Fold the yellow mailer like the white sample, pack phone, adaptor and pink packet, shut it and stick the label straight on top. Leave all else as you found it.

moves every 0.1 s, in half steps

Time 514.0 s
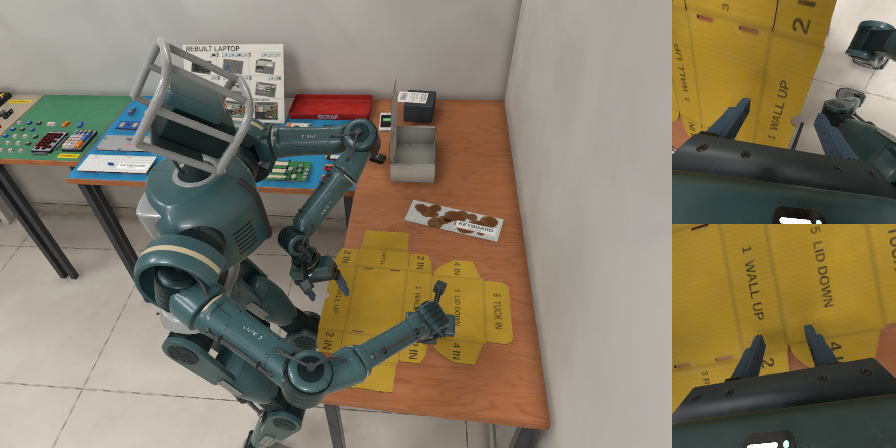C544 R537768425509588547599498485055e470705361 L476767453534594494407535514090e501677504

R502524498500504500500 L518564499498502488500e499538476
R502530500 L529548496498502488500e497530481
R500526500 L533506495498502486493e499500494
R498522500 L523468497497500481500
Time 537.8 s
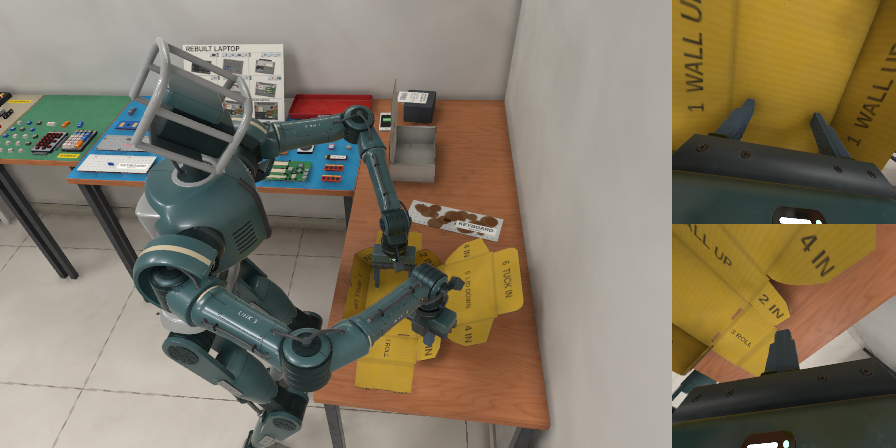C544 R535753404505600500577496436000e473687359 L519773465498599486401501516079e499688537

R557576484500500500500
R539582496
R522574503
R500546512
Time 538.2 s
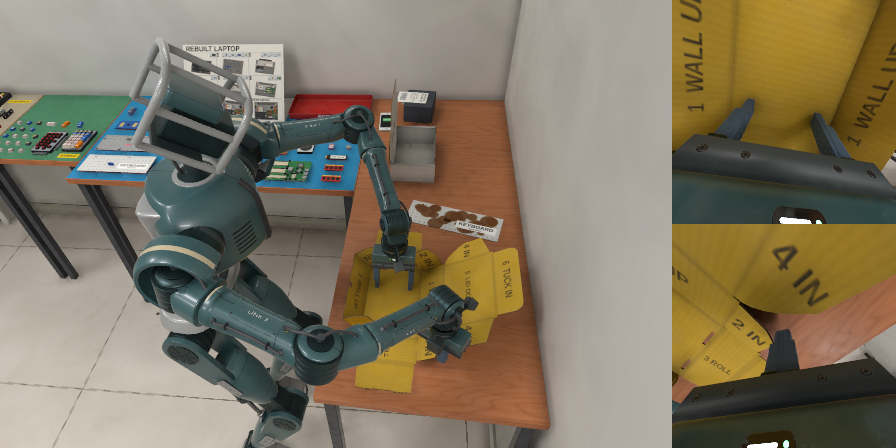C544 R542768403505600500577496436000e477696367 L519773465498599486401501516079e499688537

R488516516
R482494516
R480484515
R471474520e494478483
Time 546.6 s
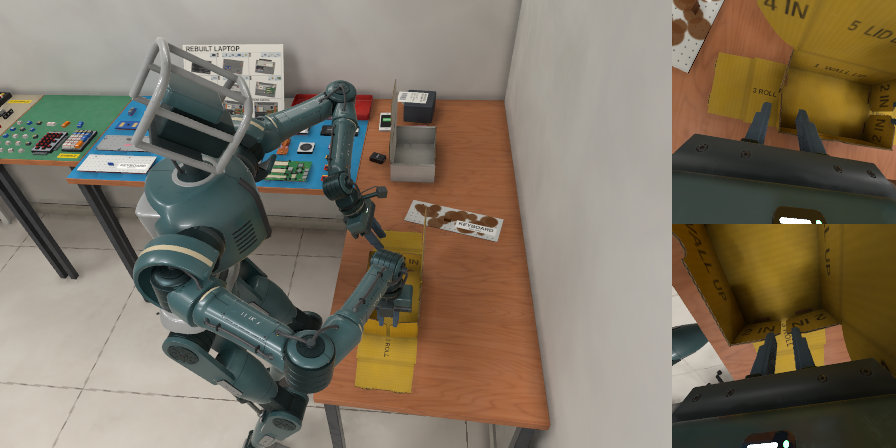C544 R511758424500600501599500484022e474690360 L512747483550586491483500401036e488681560

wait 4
L502502498
hold
hold
hold
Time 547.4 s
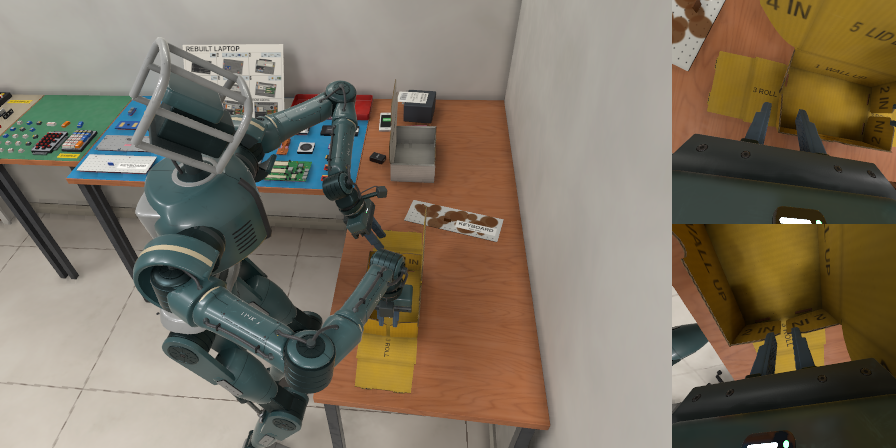C544 R511758424500600501599500484022e474690360 L513747483549586491484499401036e488681560

L519532495500500500494
L536564489
L544578488
L544574490e513530478
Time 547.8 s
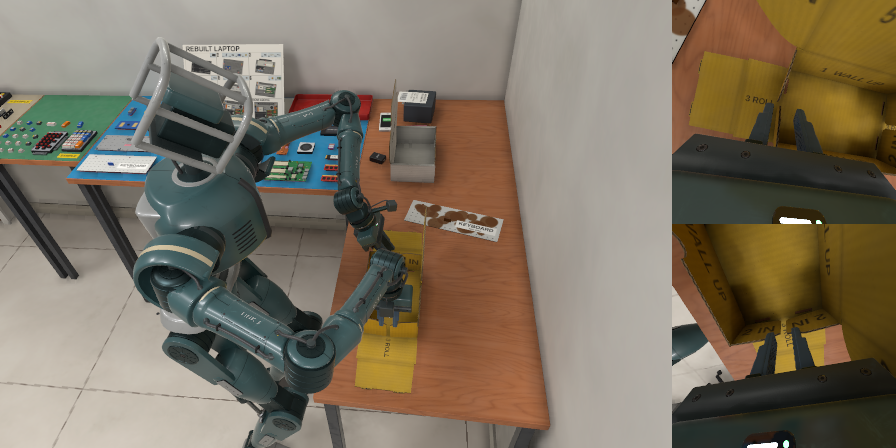C544 R511758424500600501599500484022e474690360 L520760481549587492484500401030e490687557

L537564493
L529552494
L516530498
L506510499
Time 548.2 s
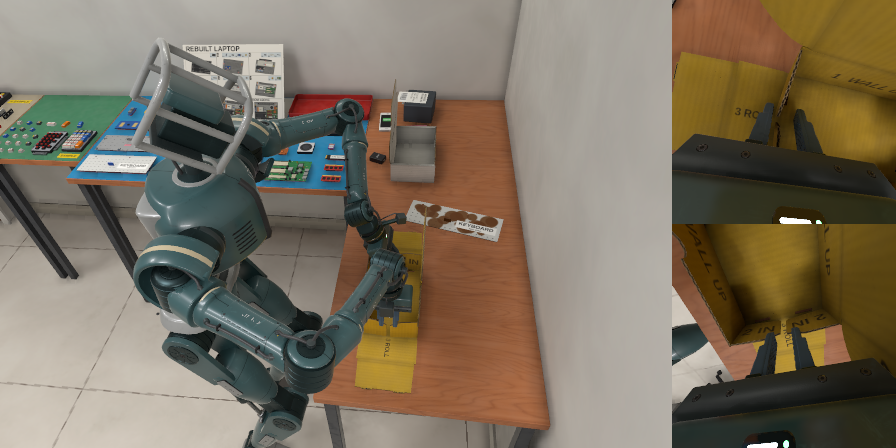C544 R511758424500600501599500484022e474690360 L525769481550586492484500401030e492692554

hold
L502500500500500500470
hold
hold
hold
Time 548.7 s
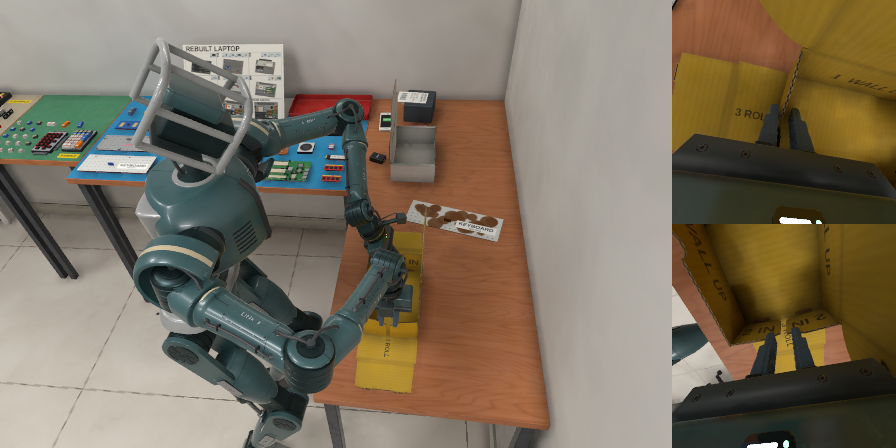C544 R511758424500600501599500484022e474690360 L525769481550586492484500401011e492692554

hold
hold
R501508496500502500478 L500502498
R499478490500508500500 L500506498
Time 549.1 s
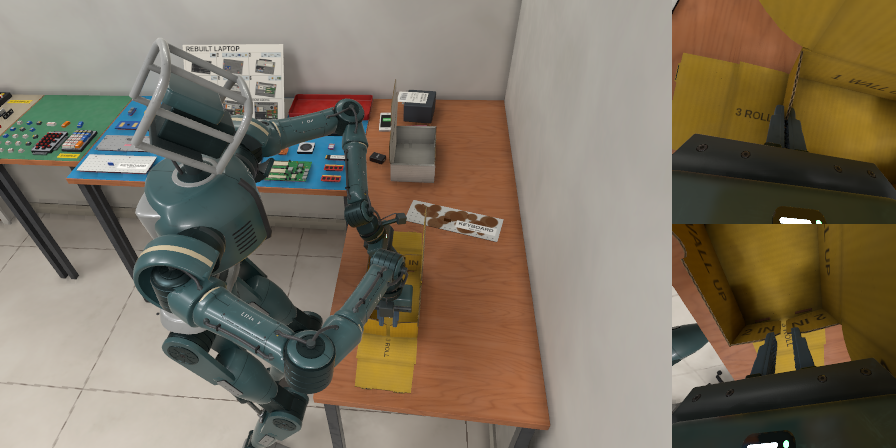C544 R511758424501600501599499484017e474690360 L525769481550586493484501401003e492692553

R496450483500516502500 L500510498
R496448475500526500500
R495472467500532500500
R496484461500538500500e480482471
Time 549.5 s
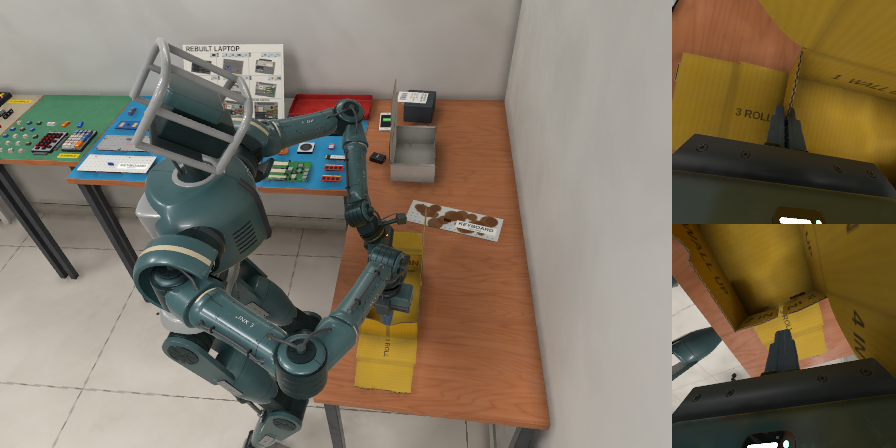C544 R510749418500600501594500467000e471687356 L525769481550586492484500401003e492692553

R495486463500538502500e479484475
R495486463500538502500
R495486463500538500500
R495486463498538500500
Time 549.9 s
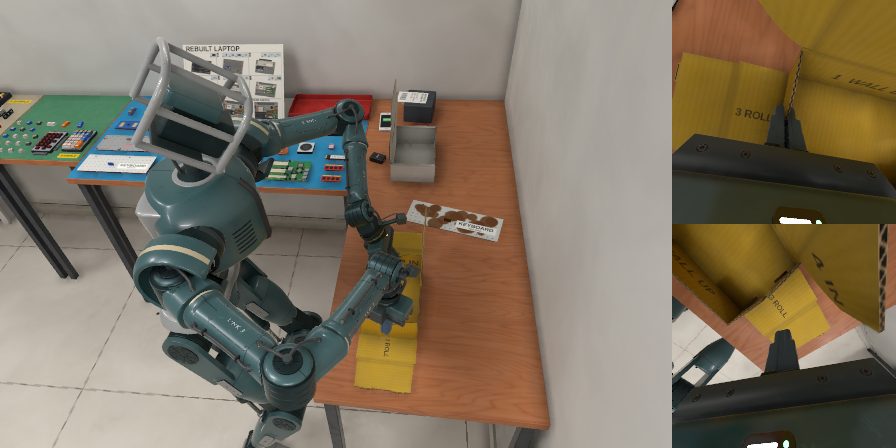C544 R509746410500600501581500441000e466684350 L525769481550586492484500401003e492692553

R495486463498538500500
R495490463500536500500
R495494463500538500500
R497504465500538502500
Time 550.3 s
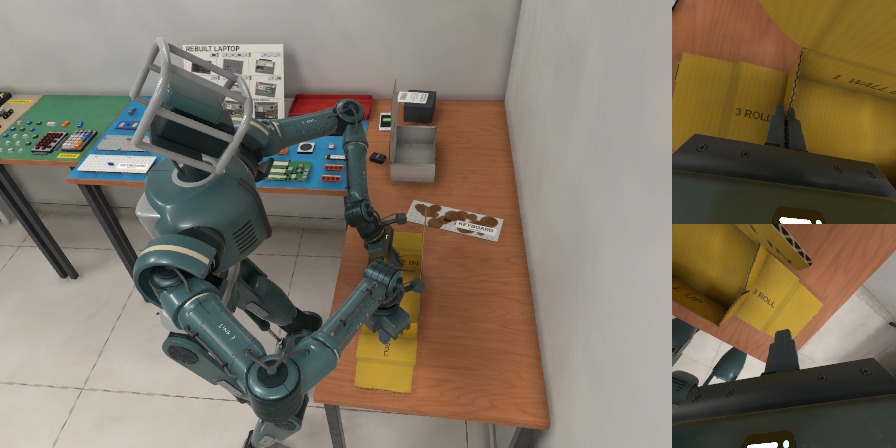C544 R507744402501600500561500421000e461683345 L525769481550586492484501401003e492692553

R501514468500538502500
R501522468500536500500
R501526468500536500500
R501528468500538500500e482504485
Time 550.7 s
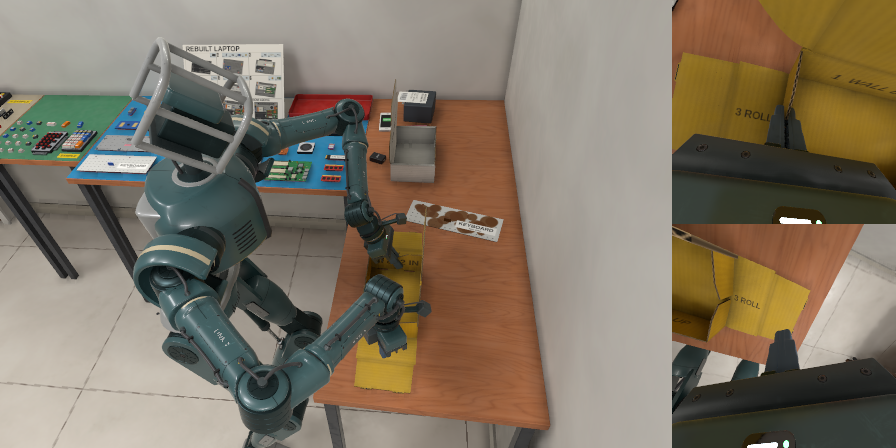C544 R507748396500600501537500407000e457685341 L525769481550586492484500401003e492692553

R501530468500538500500
R500528470500538500500
R501528468500538500500
R501528468500538500500
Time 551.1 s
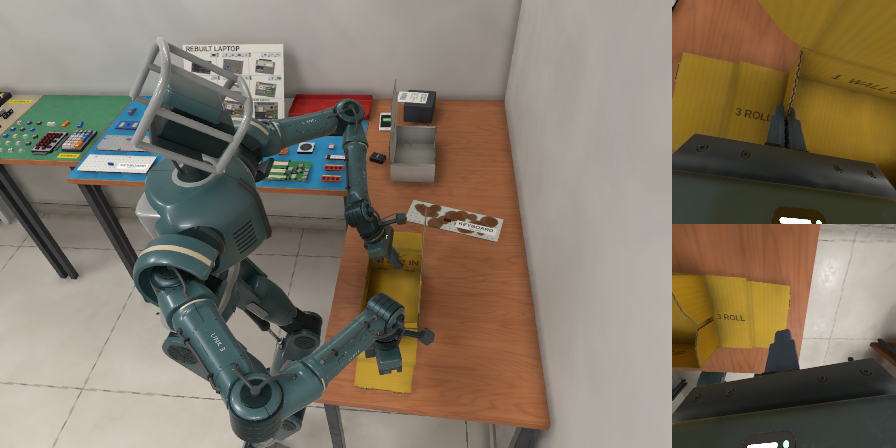C544 R507754389500600501509501400000e453687339 L525769481550586492484500401003e492692553

R500532470500536500500
R501554476498530500500
R501576480500524500500
R500582488500514500500e505528507
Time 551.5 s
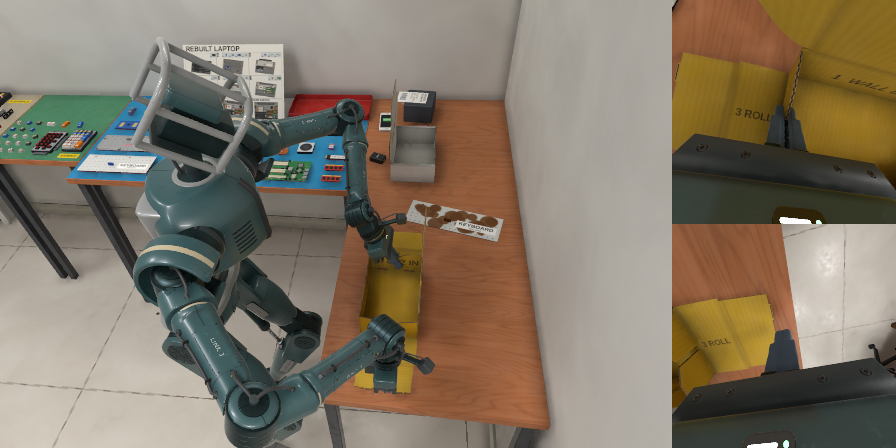C544 R507765383500600501486501401000e451692338 L525769481550586492484500401003e492692553

R501574496
R502544502
hold
R500510500
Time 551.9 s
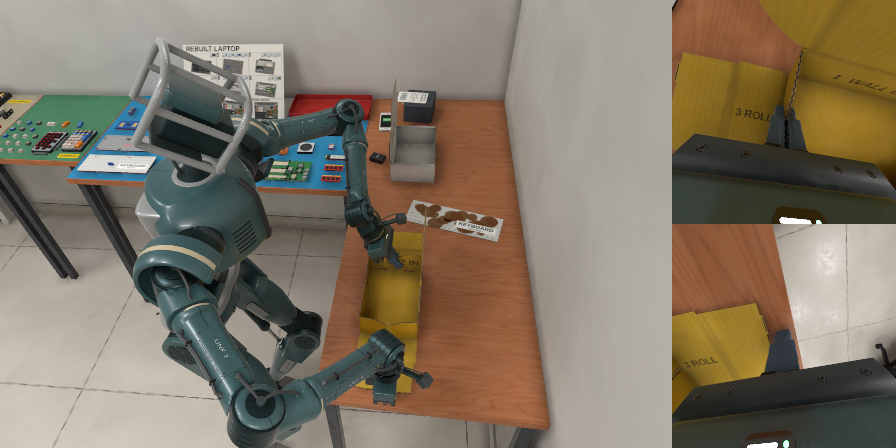C544 R507773383501600500483500401000e452695339 L525769481550586492484500401003e492692553

hold
R500510502
R499506508
R500502514
R501502522
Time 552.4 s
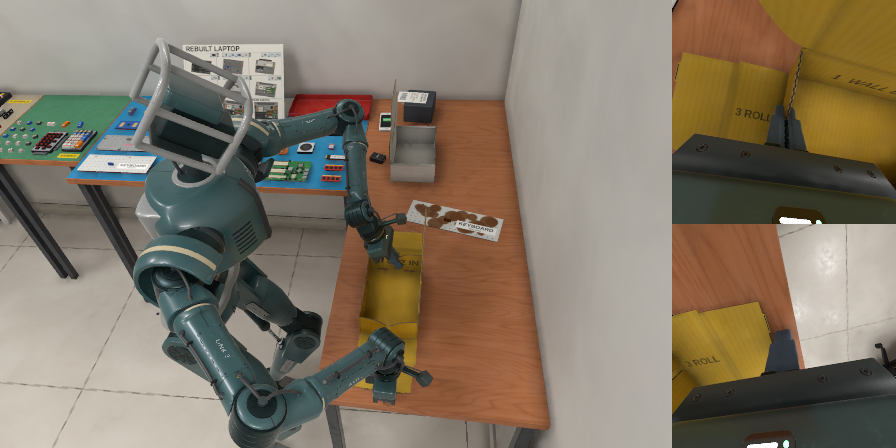C544 R507773384500600500483500401000e453695339 L525769481550586492484501401003e492692553

R501502522502500500500
R502496516506500499500
R501490510514500498500
R501484508525500498500
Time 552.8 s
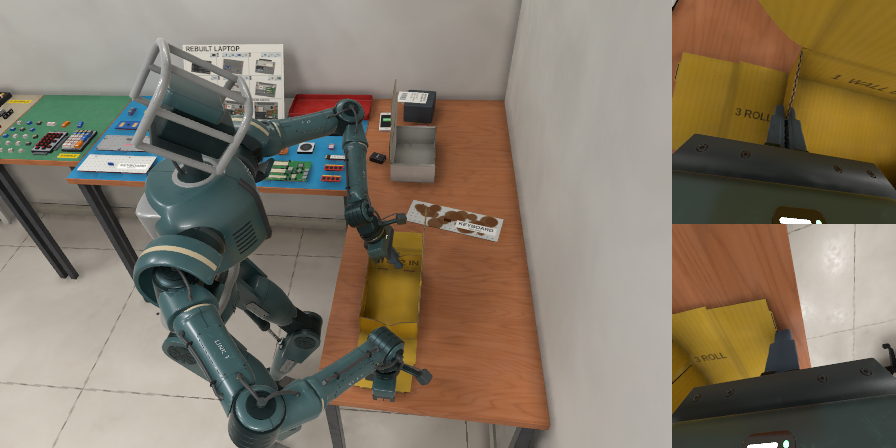C544 R507772386501600506483507402000e452695339 L525769481550586492484500401003e492692553

R501478510535498495500
R502476512539498494500
R504476515539500494500
R505476521537500493500
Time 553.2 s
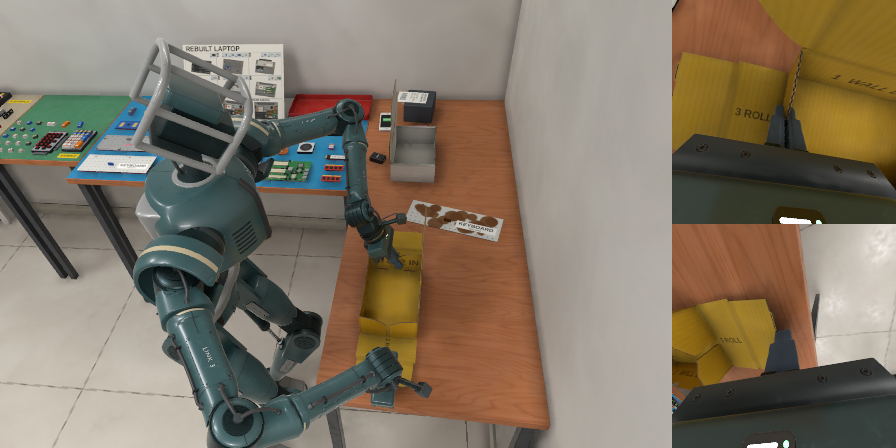C544 R507768387505594532484533407000e444696334 L525769481550586492484501401003e492692553

R504480527539498494500
R507484535539498494500
R506492543539498494500e490514499
R507502548539500494500
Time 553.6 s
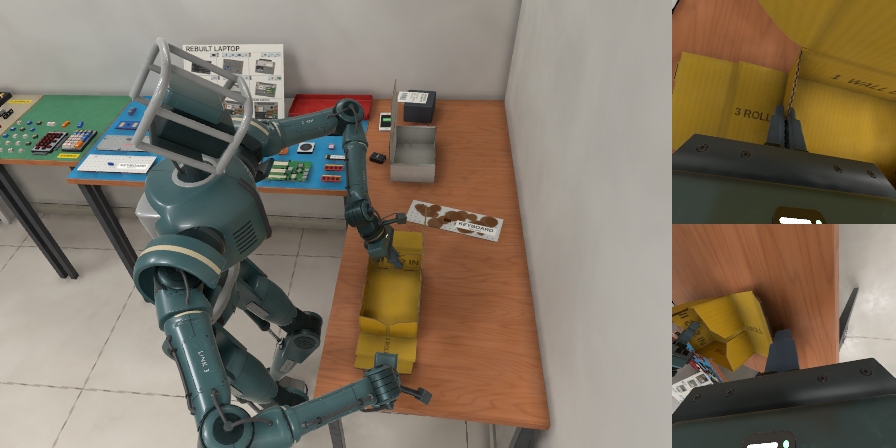C544 R508765394509582557486558419000e439699332 L525769481550586492484500401003e492692554

R508512546537500493500
R507526537527500494500
R506532529515500496500
R503512535
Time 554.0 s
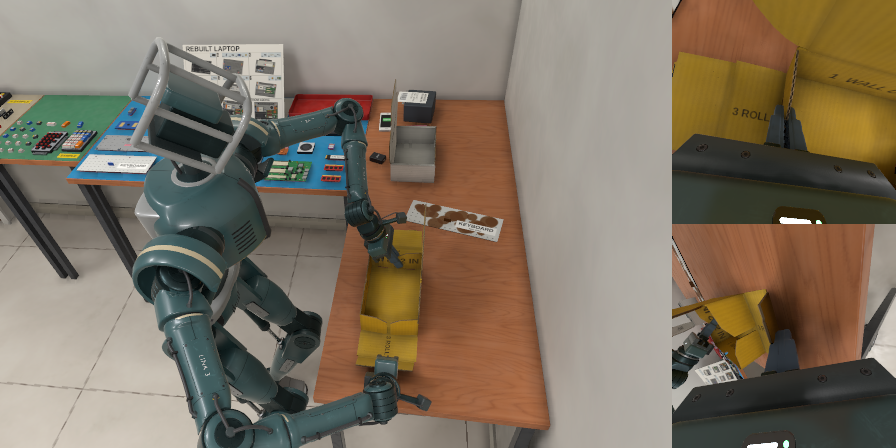C544 R510768398514571569489571430000e438704333 L525769482550586492484500401004e492692554

R500486540497498504500 L499510492
R501470547493498505500
R504458555493496503512
R507460551494498501500
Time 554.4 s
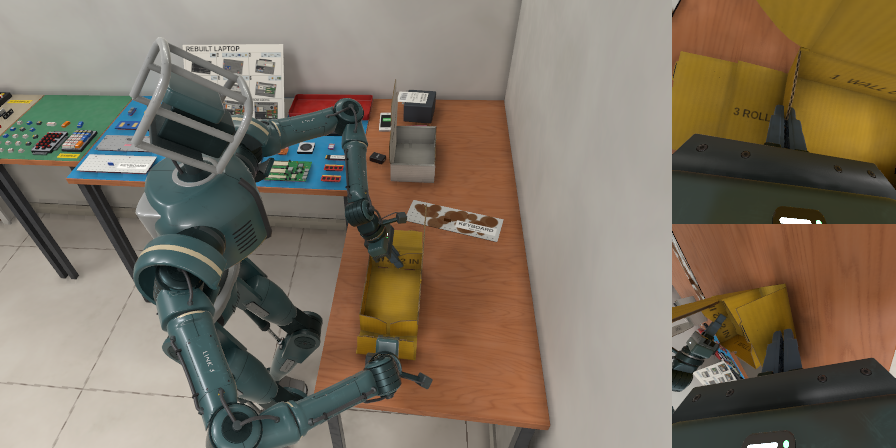C544 R511761407511574566488567427007e442702334 L525769482550586492484500401003e491692554

R508468544492500503525
R508476546492500503500e536480515
R509482548492498501522
R509486548492498501500
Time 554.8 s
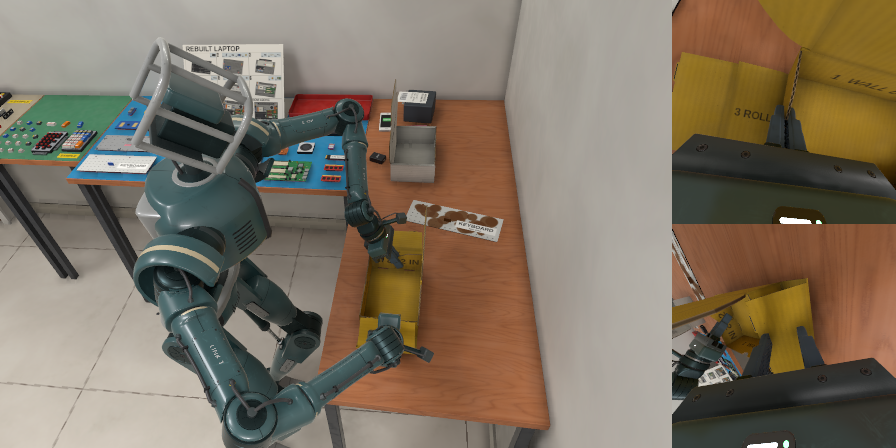C544 R512756416510578561487562423040e449698337 L525769481550586492484500401003e492692554

R510492544494500501516
R508494546492500501500
R507498548488500502506
R508510546479500503500
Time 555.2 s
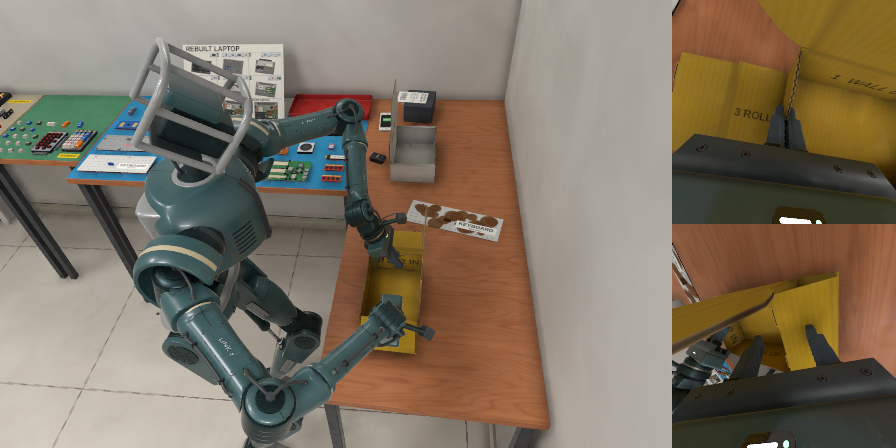C544 R514755424509584553485554417058e456696342 L525769481550586492484501401003e492692554

R506522541473500504500
R503536535472498500500
R502546529471498494496
R501556520471500490500e536496542
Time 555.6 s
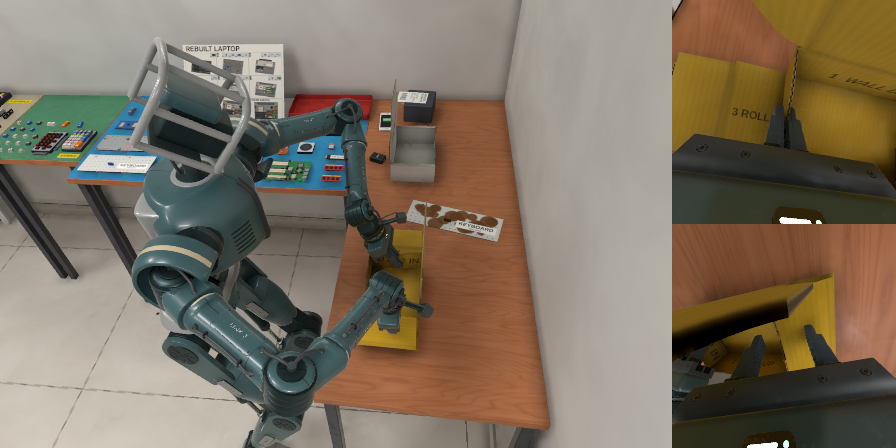C544 R515757427511595528486529405056e466691351 L525769482550586493484501401004e491692554

R501562518476502486492e531504539
R504500501511500506500e490510488 L504504501500500500500
R506502501507498505506
hold
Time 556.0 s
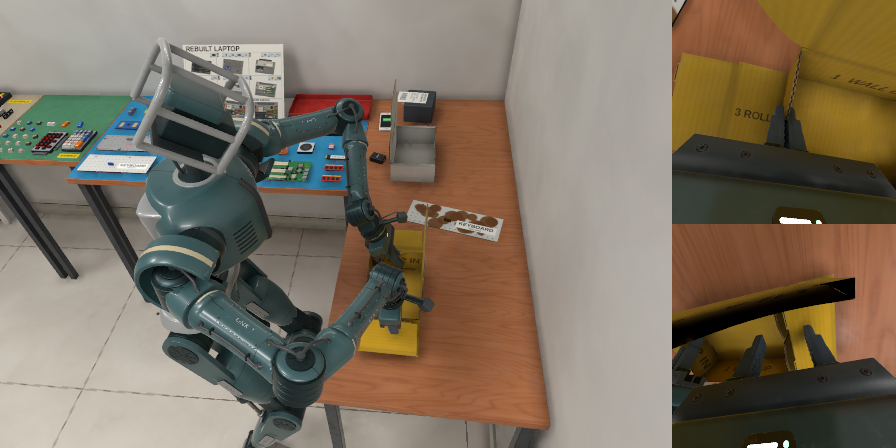C544 R515758427511597519486521403056e469689354 L526769482550586493485501401003e491692554

hold
hold
hold
hold
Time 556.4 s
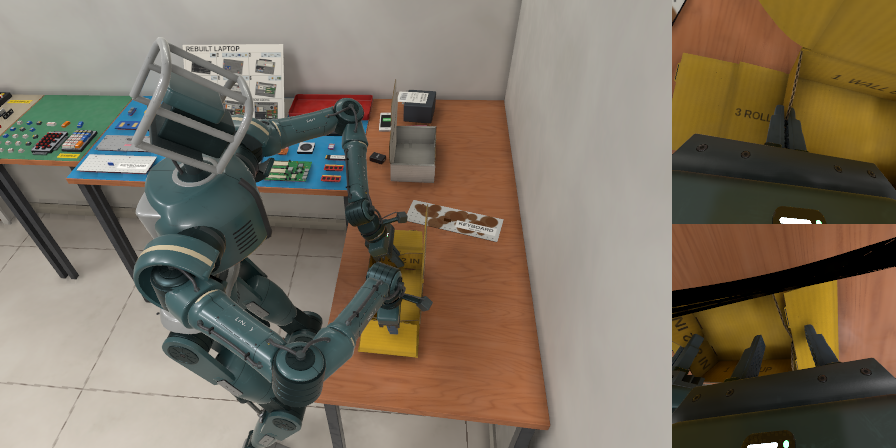C544 R515758427512597521486523404056e469689354 L526769482550586493485501401003e491692554

hold
R496458487e488476484 L496508499498500502500
R492422471506500501460e475458466 L494512499497502504500
R491430448518500503460 L494512501
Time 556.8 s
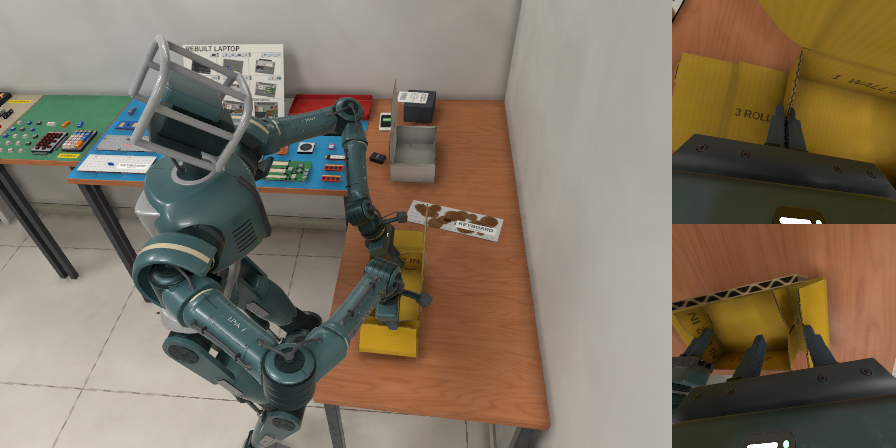C544 R514748423512596524486526404048e467684351 L526769482550586492484500401003e491691554

R488466428529498506460
R488490413536498505460
R487506409536498503465
R487518407532498501500
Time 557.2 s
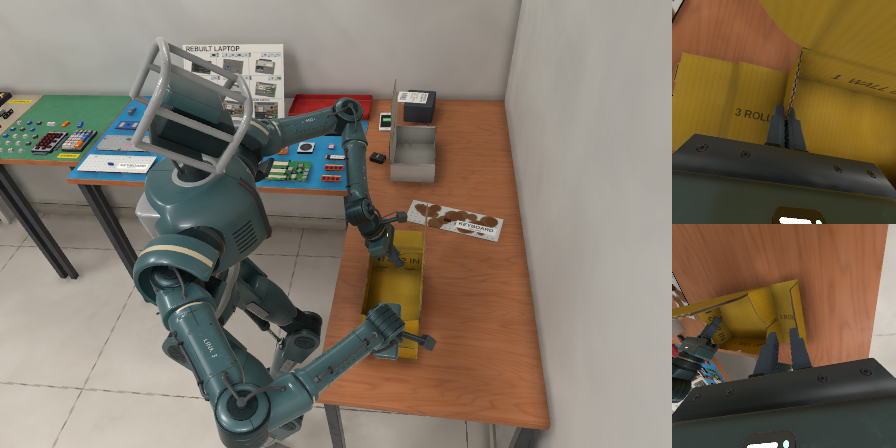C544 R511746404509587548486548414012e449688336 L526769482550586492484500401003e491692555

R486524413529498498500
R492518444519498497500
R499508480
hold
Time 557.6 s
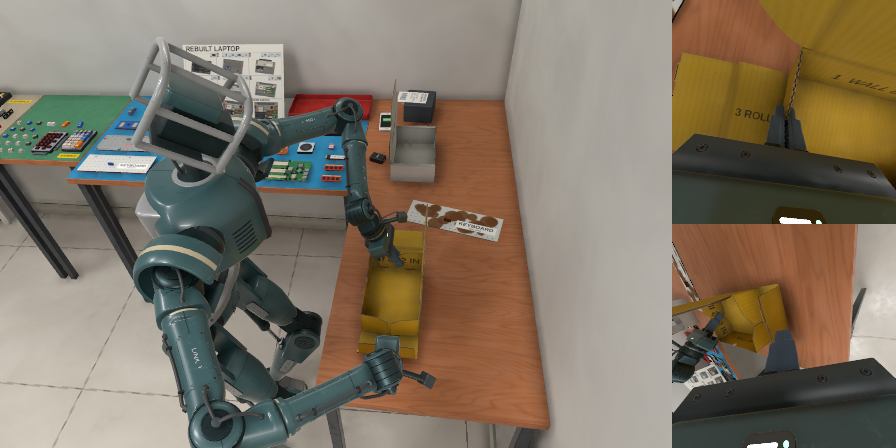C544 R510748394510581557488558420000e438692331 L526769482550586492484500401003e491692555

R500500502
R499508504
R500544512e509508505
R501584522e520524513
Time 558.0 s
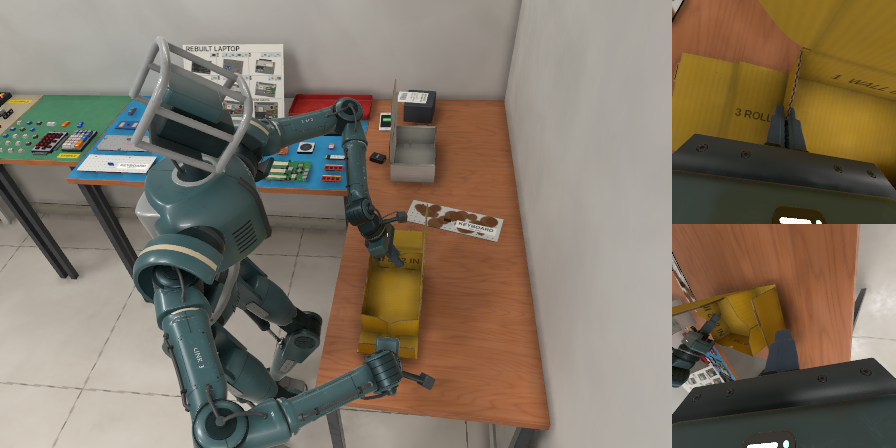C544 R510755396510582557488558419000e439693331 L526769482550586492484500401003e491692555

R502598529e526534518
R506590531e527534520
R506564531e525528520
R504540527
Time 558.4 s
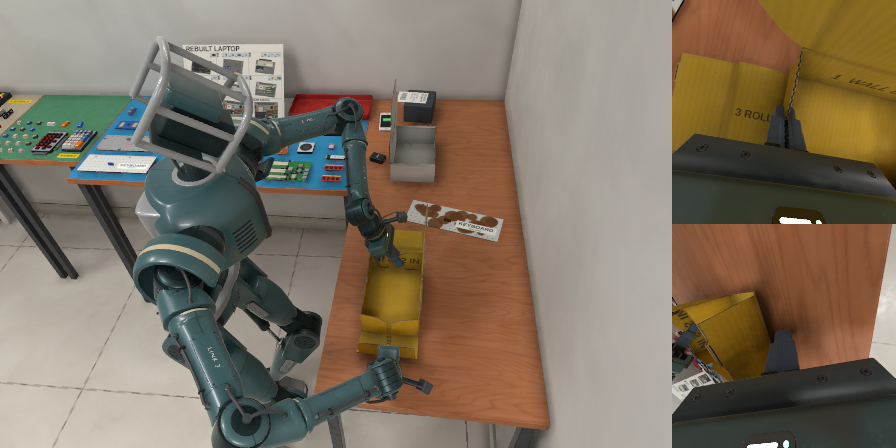C544 R511771403510582557488558419000e445700335 L526769482550586492484500401003e491692555

R504518525
R504506525
R504504527508500499500
R503502521516500498500
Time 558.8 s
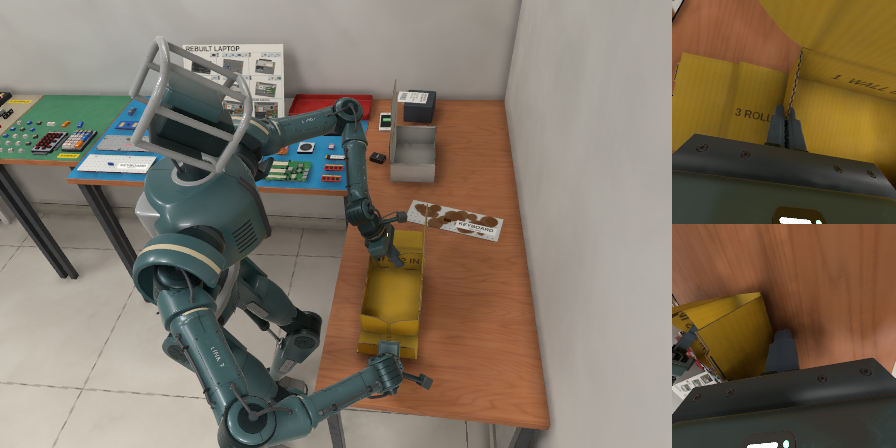C544 R511772406511580560488560421000e447701337 L526769482550586492484500401003e491692555

R502496514518500499500
R502490512519500497500
R504480517517500496500
R504474515512500498500
